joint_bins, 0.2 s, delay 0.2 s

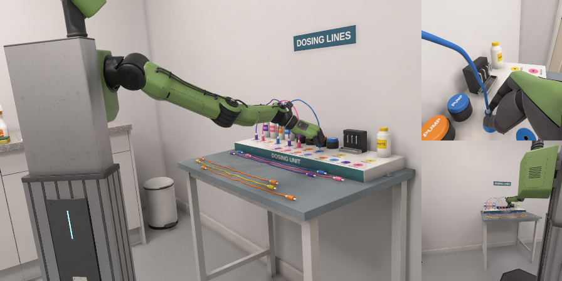R joints 23 55 45 -60 126, 422 -797 884, 47 -42 -77, -66 -75 1, 3, tips 15 34 124, 16 58 125, 7 45 63, -10 43 56. Torso joints 696. Base. Camera -1066 -602 1220, 97 17 -19, 15 -98 -9

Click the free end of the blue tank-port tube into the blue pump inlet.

130 127 125 129 126 0 128 128 128 128 128 128 128 128 128 128 128 128 128 128 128 128
